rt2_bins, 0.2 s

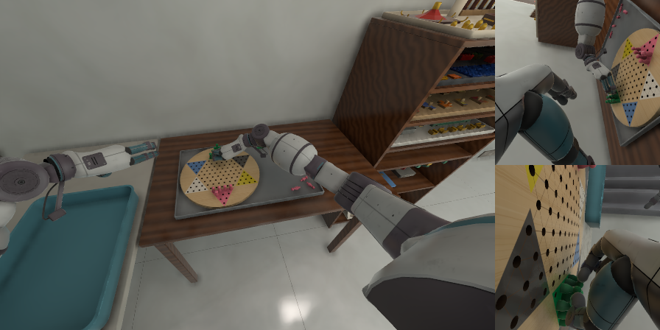R 871 -210 53, 78 32 -53, -34 94 7, 9, tips 24 37 133, 27 79 135, 9 54 92. L 730 112 266, 72 -24 -66, 12 97 -22, 119, tips 21 14 152, 30 -130 154, 6 -130 154. Base. Camera 187 -35 685, 62 -30 -72, -44 -90 0

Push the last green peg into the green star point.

0 127 127 131 128 128 128 235 128 128 128 128 128 128 128 128 128 128 128 128 128 128 128 0 128 128 128 128 128 128 128 128 128 128 128 128
